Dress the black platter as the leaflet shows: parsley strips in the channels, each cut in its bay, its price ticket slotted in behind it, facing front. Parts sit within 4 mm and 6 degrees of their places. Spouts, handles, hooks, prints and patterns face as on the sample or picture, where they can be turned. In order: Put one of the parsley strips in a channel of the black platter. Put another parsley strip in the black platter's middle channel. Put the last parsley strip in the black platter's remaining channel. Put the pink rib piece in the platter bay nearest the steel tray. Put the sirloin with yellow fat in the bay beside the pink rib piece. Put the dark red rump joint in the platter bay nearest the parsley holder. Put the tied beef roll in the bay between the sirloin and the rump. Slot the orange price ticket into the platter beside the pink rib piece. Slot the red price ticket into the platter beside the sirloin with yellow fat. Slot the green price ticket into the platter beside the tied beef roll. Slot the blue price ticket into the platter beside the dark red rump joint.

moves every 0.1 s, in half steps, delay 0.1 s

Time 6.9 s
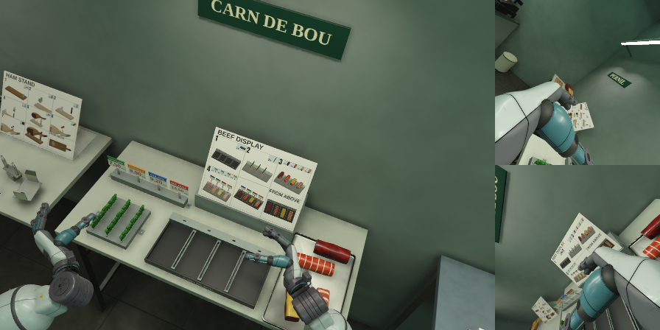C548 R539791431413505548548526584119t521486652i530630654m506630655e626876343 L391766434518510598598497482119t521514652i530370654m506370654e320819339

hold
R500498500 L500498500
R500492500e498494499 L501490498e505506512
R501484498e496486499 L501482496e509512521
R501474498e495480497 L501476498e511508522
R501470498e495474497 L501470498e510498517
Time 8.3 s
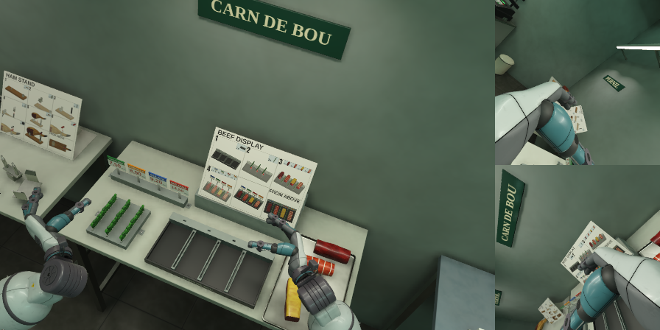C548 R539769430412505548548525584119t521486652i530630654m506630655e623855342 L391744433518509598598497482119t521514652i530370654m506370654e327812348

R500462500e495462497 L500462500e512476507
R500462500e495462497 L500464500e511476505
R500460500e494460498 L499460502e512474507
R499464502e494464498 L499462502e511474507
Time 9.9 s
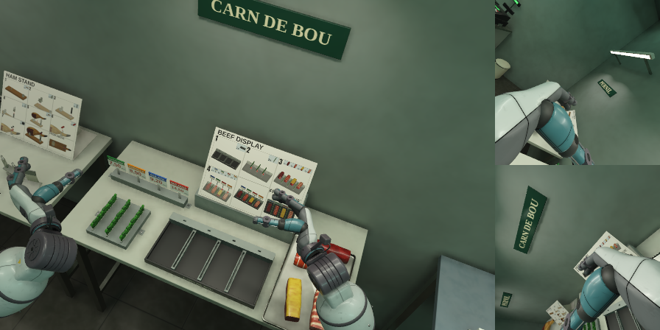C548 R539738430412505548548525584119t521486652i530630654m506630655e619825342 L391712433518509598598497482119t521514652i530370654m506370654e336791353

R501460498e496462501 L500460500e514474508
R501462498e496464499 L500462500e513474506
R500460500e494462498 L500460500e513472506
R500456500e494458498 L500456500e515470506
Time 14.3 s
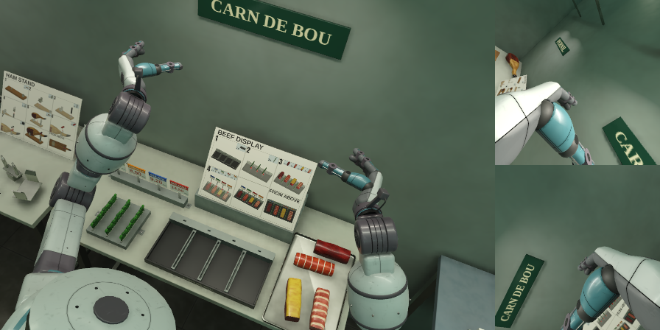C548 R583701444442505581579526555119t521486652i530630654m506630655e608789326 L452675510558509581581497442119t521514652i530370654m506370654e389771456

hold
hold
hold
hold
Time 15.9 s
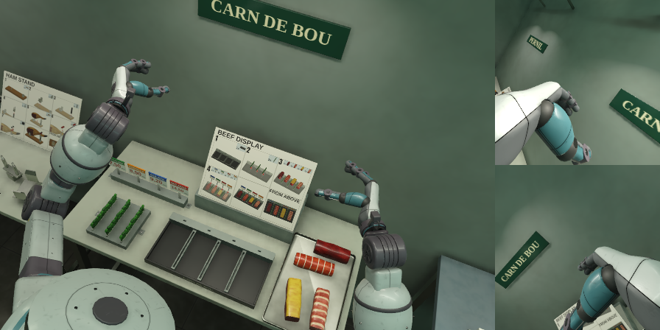C548 R584723442430525567567492573119t521486652i530630654m506630655e607800310 L448696509568536564560522423073t522489653i530396655m506395654e363781447

R503560495506480469500 L487556494497522532500t500490500i500511500m500511500
R503562495506480469500 L487556494497522532500t500491500i500511500m500511500
R505560495507480467500 L489556495496522530500t500491500i500511500m500511500
R505560497507480467500 L489556495496522530500t500491500i500511500m500511500
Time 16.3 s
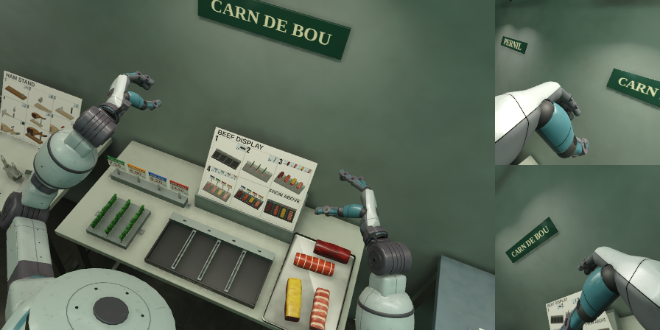C548 R585736441429539558552474581119t521486652i530630654m506630655e606804306 L446709507567553552541533415047t522477653i530410655m506409655e350782441

R505562497506480469500 L491556495497522532500t500491500i500506500m500505500
R503562495504480468500 L491556495497522532500t500491500i500506500m500505500
R503562495505480466500 L491556495496522530500t500499499i500504499m500502499
R501560496507480467500 L491556494496522530500t501491498i500510498m500506499
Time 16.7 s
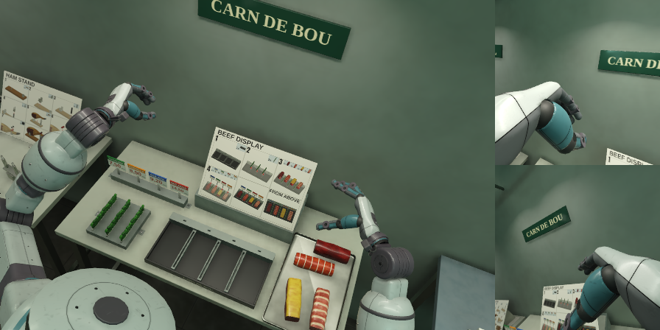C548 R586750439432554550532461586119t521486652i530630654m506630655e604807304 L444721506560568541518538410027t522466653i530419655m506418655e340781435

R501560496507480467500 L491558494496522532500t500499500i500501500m500502500
R501562496504480468500 L491558495496522532500t499498501
R502562494504480468500 L491556495497522532500t500497500i500501500m500501500e468482481
R502562494507480467500 L493556494498522531500t501486496i500509497m500505498
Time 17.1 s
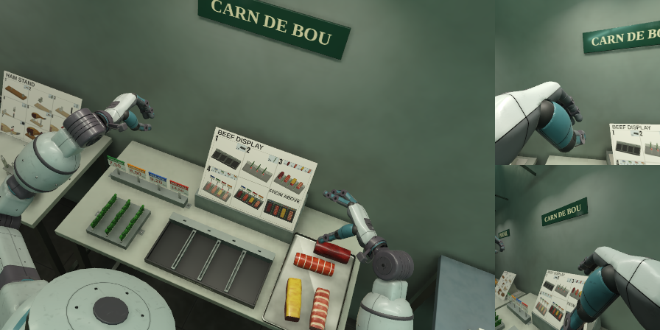C548 R587764438440567543509452587119t521486652i530630654m506630655e602810304 L442734504549582531495538408022t522464653i530422655m506421654e333778431

R502560494507480467500 L493556494496522530500t500501500i500498500m500499500
R502560494505480466500 L493558494496522530500t499505501i500495501m500498501
R501562496504480468500 L491560494498522531500
R501564496504480468500 L491560494498522531500
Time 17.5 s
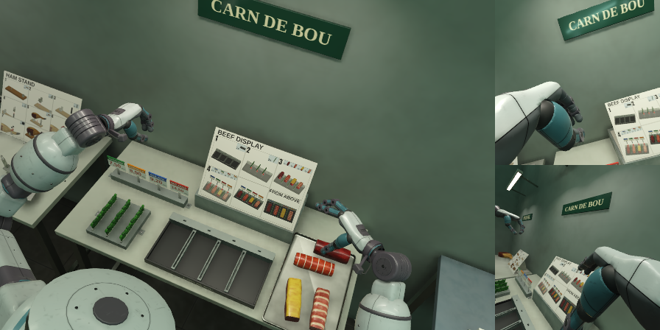C548 R587777436451578539484448584119t521486652i530630654m506630655e601812304 L440747502533591523472533410020t521462653i530422654m506421654e330776429

R500562494505480466500 L492562492499524529500
R500560494507480467500 L492562492501526525500
R500562494506480469500 L490568491504526522500
R500564494504480468500 L490570489507528520500
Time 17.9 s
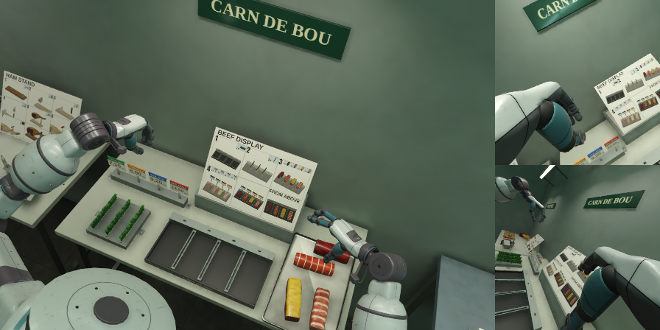C548 R588791435466587536460451578119t521486652i530630654m506630655e600813303 L437760501518596520451526417022t521463653i530421654m506421655e326776425

R500562494505480466500 L489570489508530517500
R498562491505480466500 L489572489508532515500
R498564491507480467500 L486576490511532513500
R500562494507480467500 L487576488511534511500
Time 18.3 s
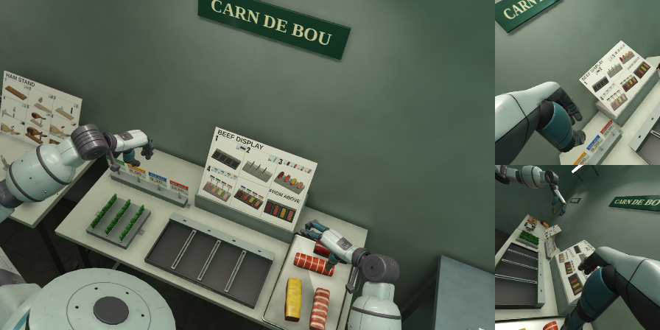C548 R589804434482592536438461568119t521486652i530630654m506630655e600814301 L435776499510597523431523432022t521463653i530421654m506421655e318776417

R500564494504480468500 L485576488512536509500
R500564492504480468500 L485578488512534509500
R500564492507482467500 L485580488512534509500
R500564492507482467500 L487578488510534509500
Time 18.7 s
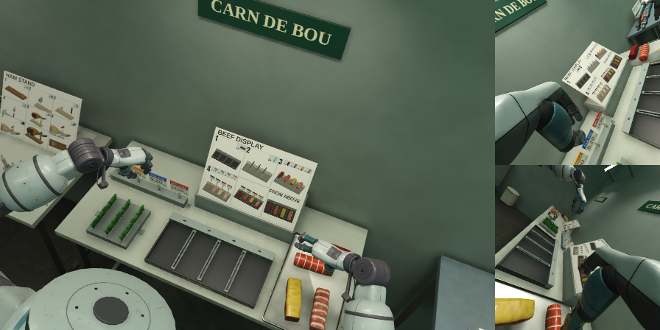C548 R589818432498592539421475556119t521486652i530630654m506630655e599816297 L431792496509595530414523454022t521463653i530421654m506421655e310772409

R498564491504480468500 L486576490510534509500
R500562494504482470500 L484578490512536509500
R499552496505484474500 L485580488512536509500
R499540496503488480500 L485578488511534511500
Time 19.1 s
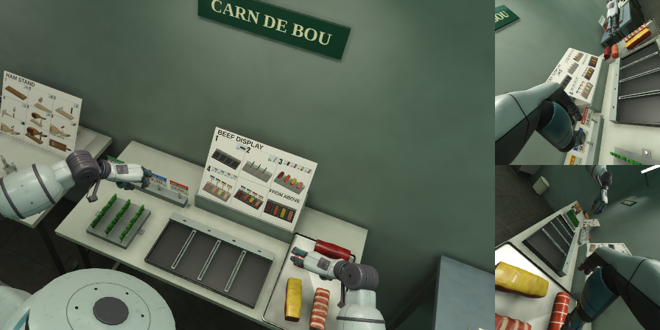C548 R590831431514589543411492544119t521486652i530630654m506630655e598817294 L429808494511593536404519479022t521463653i530421654m506421655e306769405

R499526496504492486500 L487578488511534511500
R501516496502496492500 L486578490511534511500
R501510498501498496500 L485578488512536509500e503516497
L485578488511536511500e503518497
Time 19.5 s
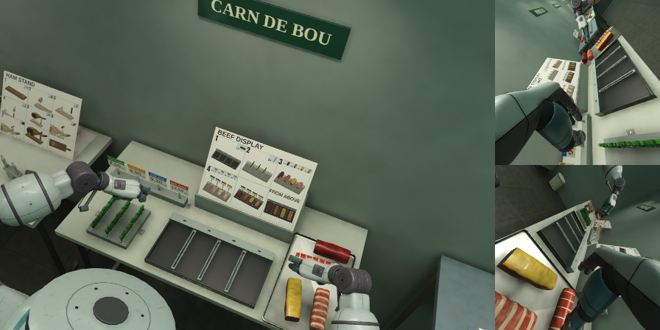C548 R590836430519587546408499539119t521486652i530630654m506630655e598817292 L426825492514590541401513505022t521463653i530421654m506421655e306772403

L484576490511534511500e505528497
L486574490512532509500
L488562491510528509500
L489546493508522508500
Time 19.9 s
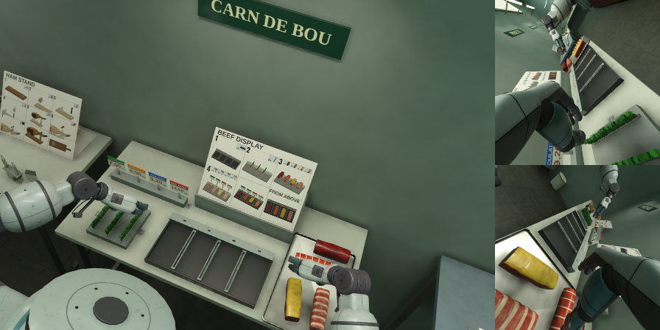C548 R590836430519587546408500539119t521486652i530630654m506630655e598817292 L423841490518588545405505530022t521463653i530421654m506421655e307778402

L495532495505514505500
L497522497501508502500
L498508499501504502500
hold
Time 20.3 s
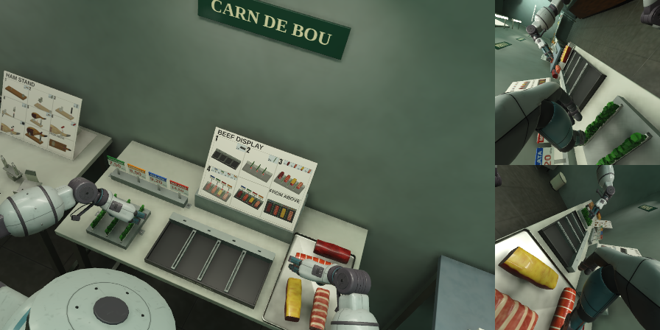C548 R590836430519587546408500539119t521486652i530630654m506630655e598817292 L422846489520587546408501539022t521463653i530421654m506421655e308781402

hold
L500500500
hold
L500504500
L498510499
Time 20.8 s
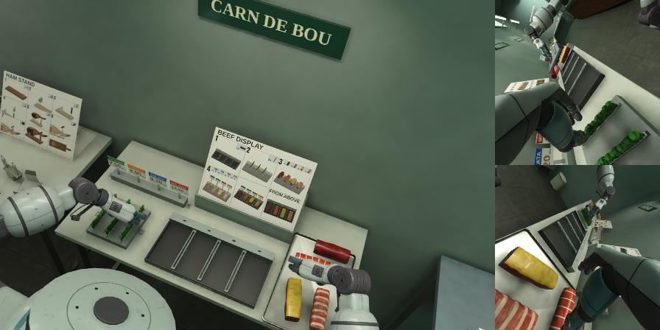C548 R590836430519587546408500539119t521486652i530630654m506630655e598817292 L422847489519587546408500539022t521463653i530421654m506421655e308781402

L499522498
L499530498
L499536498501498498500
L498534499
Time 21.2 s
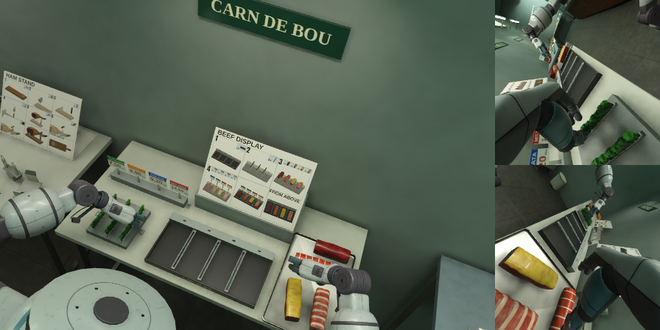C548 R590836430519587546408500539119t521486652i530630654m506630655e598817292 L421852489519587546408500539022t521463653i530421654m506421655e308784401

L499526498
L501514498
L500506500
hold
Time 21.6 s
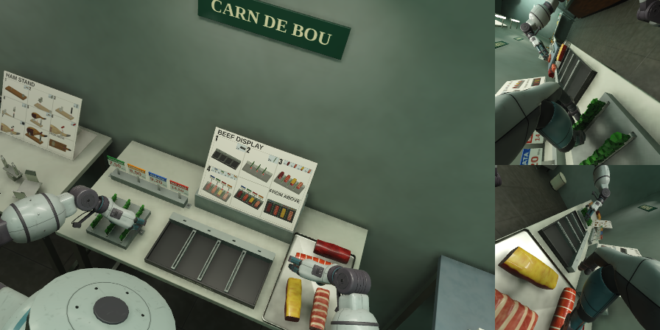C548 R590836430519587546408500539119t521486652i530630654m506630655e598817292 L421856489520586546408500538022t521463653i530421654m506421655e309785401

hold
hold
Lt500497500i500503500m500504500
Lt500496500i500504500m500505500
Lt500496500i500505500m500505500
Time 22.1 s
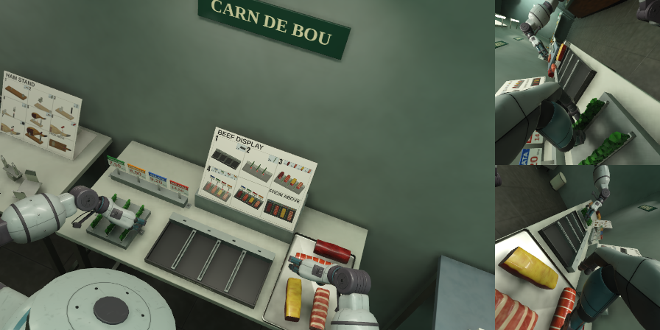C548 R590836430519587546408500539119t521486652i530630654m506630655e598817292 L421856489520586546408500538017t521461653i530424655m506424655e309785401

Lt500496500i500505500m500505500
Lt500497500i500505500m500505500
Lt500497500i500505500m500505500
Lt500496500i500505500m500505500
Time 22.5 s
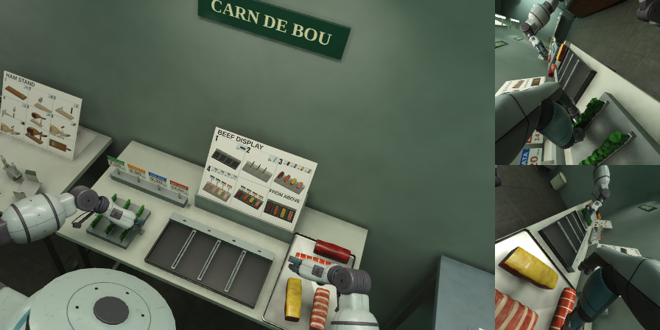C548 R590836430519587546408500539119t521486652i530630654m506630655e598817292 L421856489520586546408500538007t521457653i530430655m506430655e309785401

Lt500501500i500505500m500506500
Lt500499499i500501499m500501499
Lt501493498i500503498m500501498
Lt501487497i500504498m500501499
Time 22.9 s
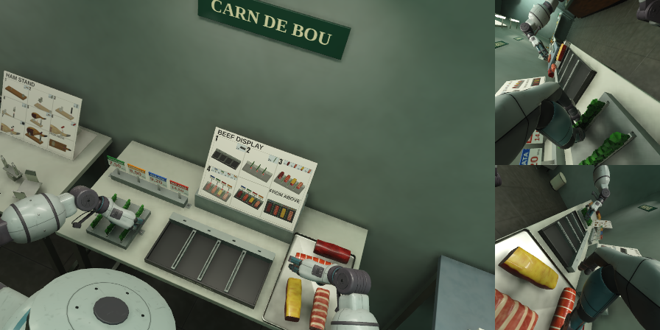C548 R590836430519587546408500539119t521486652i530630654m506630655e598817292 L421856489520586546408500538005t522458653i530432654m506432654e309785401

Lt501487497i500506498m500503499
L500496500i500507498m500504498
L500492500m500506498
L500482500
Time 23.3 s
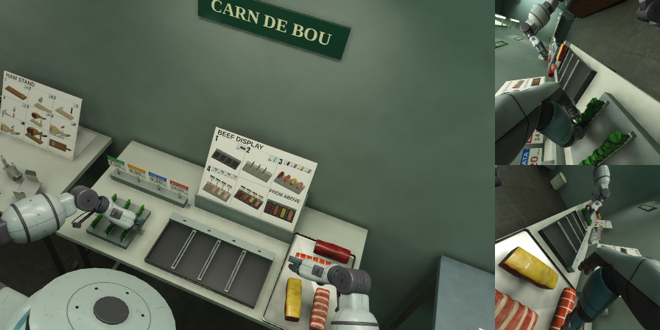C548 R590836430519587546408500539119t521486652i530630654m506630655e598817292 L421856489520586546408500538004t522456653i530432655m506432655e309785401

L500470500
L502456499
L505444497
L517442492
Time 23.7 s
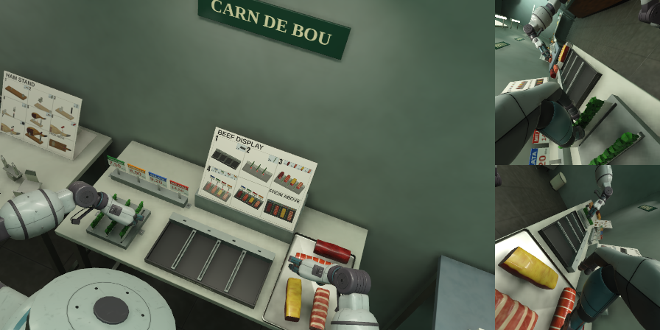C548 R590836430519587546408500539119t521486652i530630654m506630655e598817292 L422847488520586547408500538003t522456653i530432655m505432655e307780401

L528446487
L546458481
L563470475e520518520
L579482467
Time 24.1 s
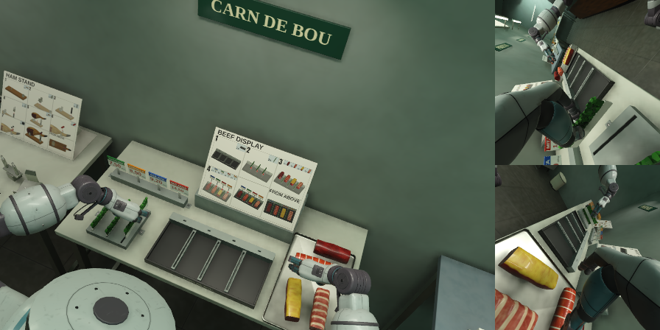C548 R590836430519587546408500539119t521486652i530630654m506630655e598817292 L430838484519586546408500538003t522456653i530432655m505432655e309781404

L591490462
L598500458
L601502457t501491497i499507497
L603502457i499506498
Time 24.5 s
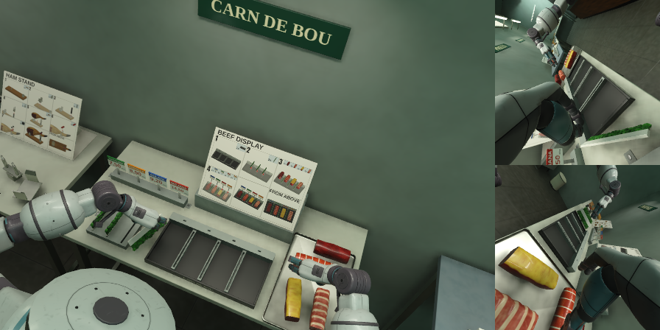C548 R590836430519587546408500539119t521486652i530630654m506630655e598817292 L450837476519586546408500538000t522450651i530435653m506437653e319793410

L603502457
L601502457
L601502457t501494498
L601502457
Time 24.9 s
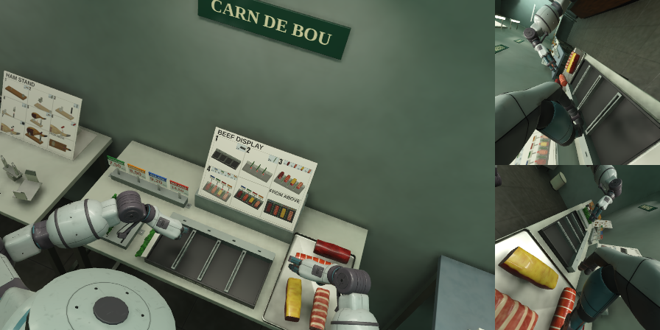C548 R590836430519587546408500539119t521486652i530630654m506630655e598817292 L471838467519586547408500538000t521450651i529436654m506437653e334807416

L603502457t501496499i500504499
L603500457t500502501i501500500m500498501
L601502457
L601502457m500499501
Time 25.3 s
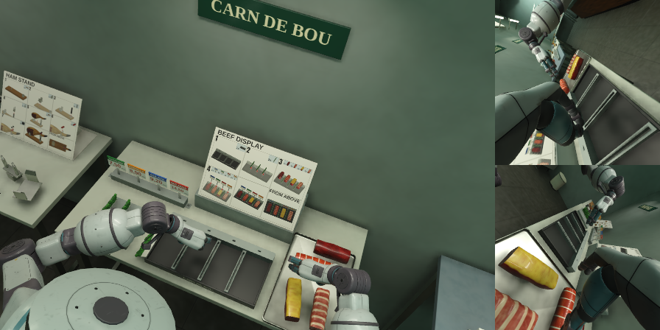C548 R590836430519587546408500539119t521486652i530630654m506630655e598817292 L493838457519586546408500538000t521452652i530435654m506436654e354819421

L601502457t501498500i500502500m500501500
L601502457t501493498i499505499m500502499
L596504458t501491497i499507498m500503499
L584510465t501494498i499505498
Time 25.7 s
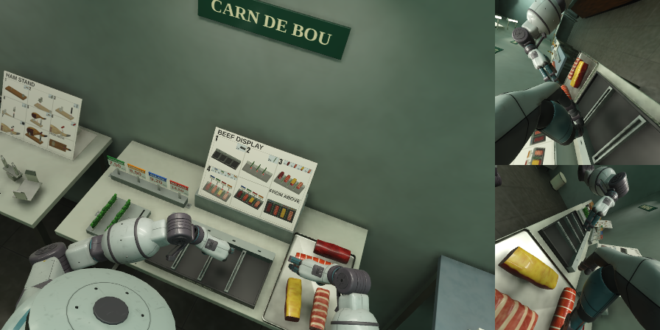C548 R590836430519587546408500539119t521486652i530630654m506630655e598817292 L514839448519586546408500538000t521450652i530436654m506437653e375827424

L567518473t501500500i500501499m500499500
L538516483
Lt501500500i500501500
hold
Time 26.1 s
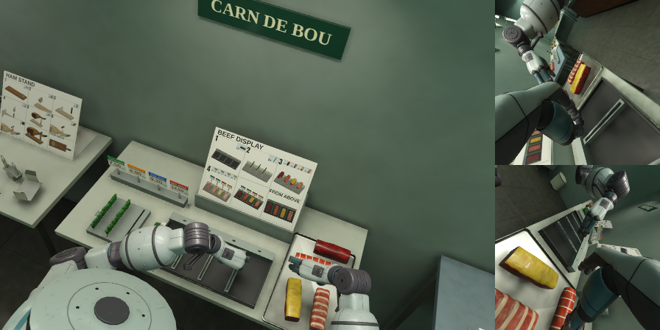C548 R590836430519587546408500539119t521486652i530630654m506630655e598817292 L523841444519586547407500538000t521451652i530435654m506436653e384831424

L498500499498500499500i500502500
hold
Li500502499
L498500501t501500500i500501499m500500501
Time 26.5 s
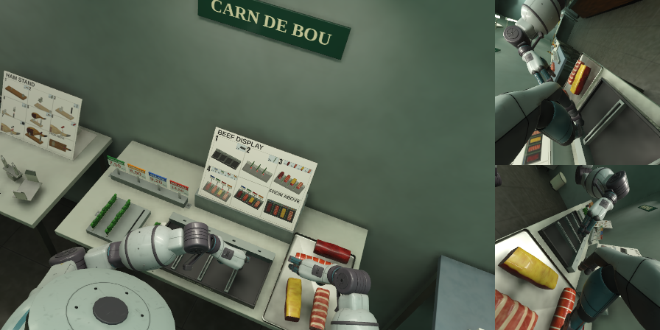C548 R590836430519587546408500539119t521486652i530630654m506630655e598817292 L523841444519587546407500538000t521451652i530436654m506436653e384831423

L486502507498500499500t500509501i500490501m500489502
L468502512496500501500t500524502i500474502m500478502
L440504521492500500500t500532501i500464501m500465500
L419504532488500499500t500527500i500474499m500474499
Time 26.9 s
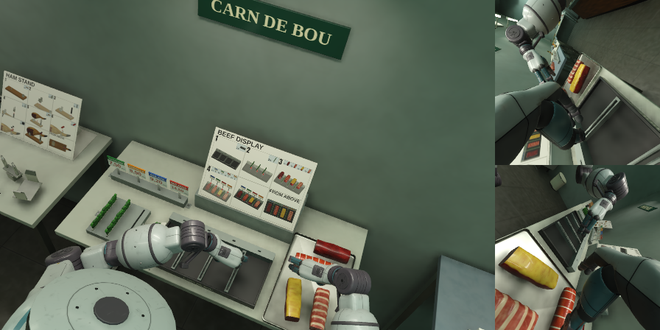C548 R590836430519587546408500539119t521486652i530630654m506630655e598817292 L516842446519588543407501538039t521473654i530412656m506414656e377829423

L405506539485500500500i500485498m500484499
L398508539484502500500t500506499m500493499
L398508541484502500500m500497500
L398508541483500502500i500499500
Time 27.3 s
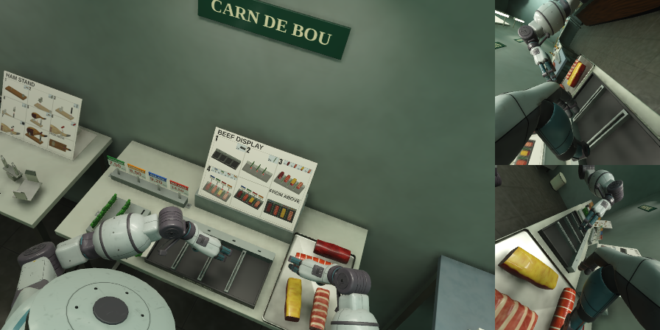C548 R590836430519587546408500539119t521486652i530630654m506630655e598817292 L496843454520592533408506539070t521487653i530397654m506397654e357821421

L400508541485500502500
L398508539485500502500
L398510539484500500500
L398508541484500500500
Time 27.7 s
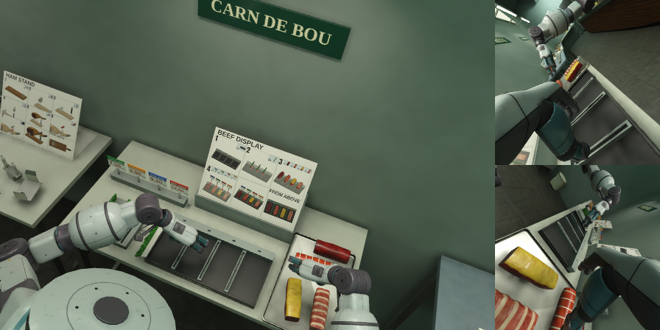C548 R590836430519587546408500539119t521486652i530630654m506630655e598817292 L475845462520595523408510538070t521487653i530397654m506397654e340812418

L398508541485500502500
L400508539485500502500
L407512537485500500500
L415518533487500501500
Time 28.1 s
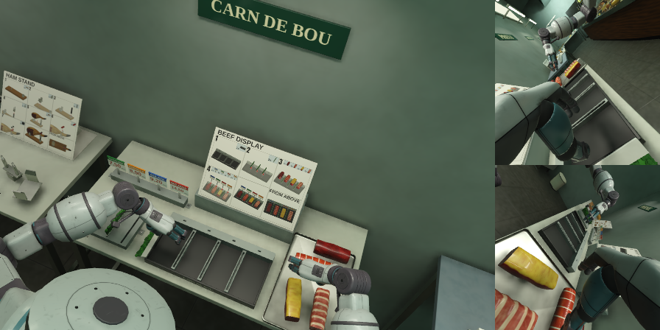C548 R590836430519587546408500539119t521486652i530630654m506630655e598817292 L454847470520597512408514537070t521487653i530397654m506397654e329804413

L430522529489500501500
L449526521491500502500
L469522515
L484516506498500501500
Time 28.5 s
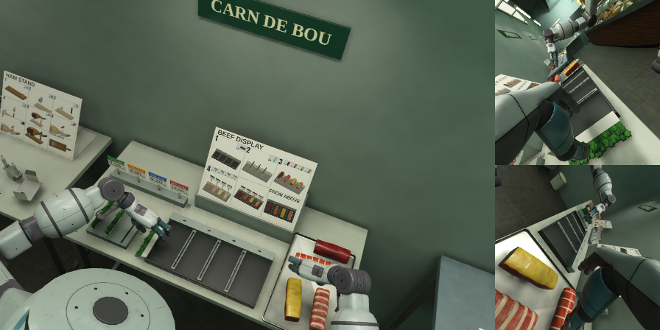C548 R590836430519587546408500539119t521486652i530630654m506630655e598817292 L442852475520598506408516536070t521487653i530397654m506397654e326803411

hold
L498504499
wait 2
L500504500
L500508500
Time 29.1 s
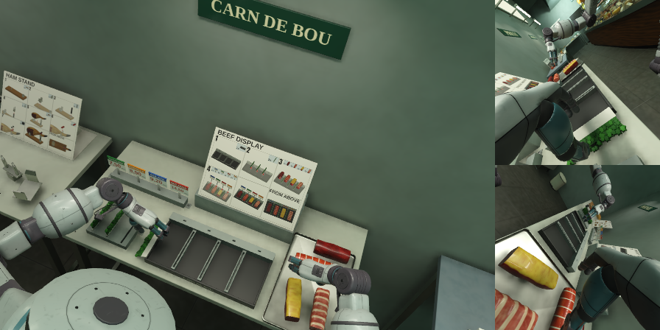C548 R590836430519587546408500539119t521486652i530630654m506630655e598817292 L442853475519598506408516536070t521487653i530397654m506397654e326803411

L500514500
L500520500
L499528502
L499530502
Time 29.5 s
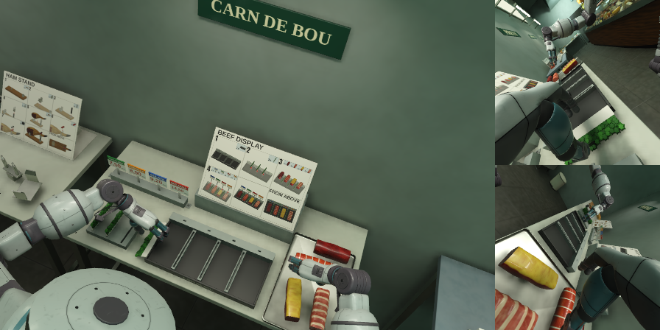C548 R590836430519587546408500539119t521486652i530630654m506630655e598817292 L441856475519598505408516536070t521487653i530397654m506397654e326805410

L499528502
L500522500
L500516500501502502500
L500510500
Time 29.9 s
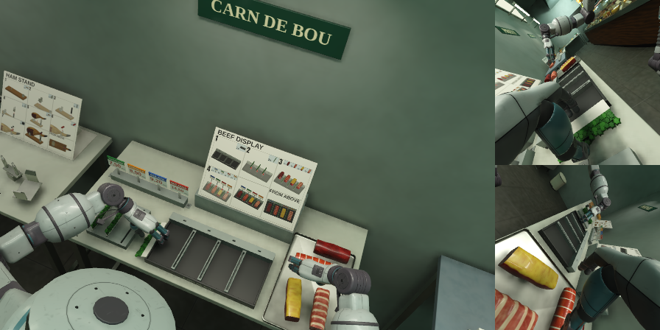C548 R590836430519587546408500539119t521486652i530630654m506630655e598817292 L441862475519598505408516536070t521487653i530397654m506397654e327807410

L500506500500500500500
hold
hold
hold
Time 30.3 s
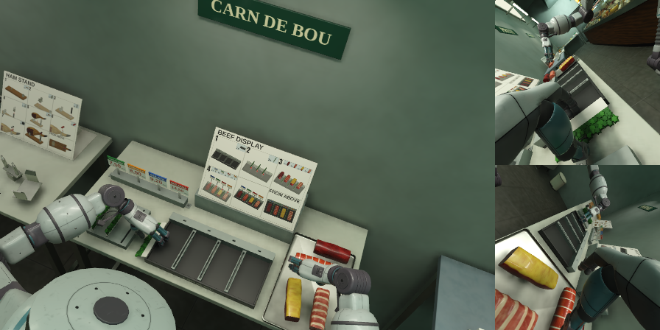C548 R590836430519587546408500539119t521486652i530630654m506630655e598817292 L441863475519598506408516537070t521487653i530397654m506397654e328807410

Lt500496500i500504500m500503500
L500498500501500498500t500492500i500507500m500507500
L502498501499500496500t500489500i500510500m500510500
L502500499498500493500t500489500i500511500m500511500
L502500499496500493500t500490500i500510500m500506500
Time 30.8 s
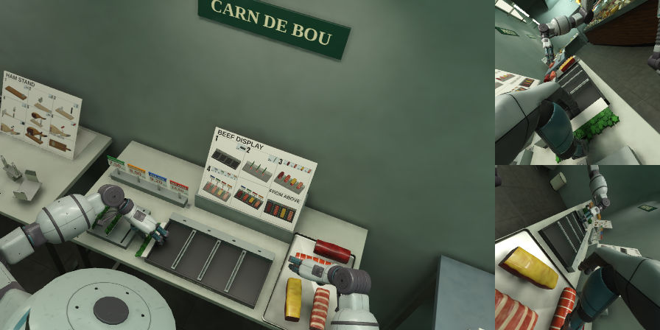C548 R590836430519587546408500539119t521486652i530630654m506630655e598817292 L442862475521598505409518536053t521479653i530405654m506405654e328807409

L504500499496500493500t500499500i500501500m500501500
L504498499498500493500t501497499i500502499m500501499
L505498497498500491500t501490498i500507499m500505499
L505498497496500491500
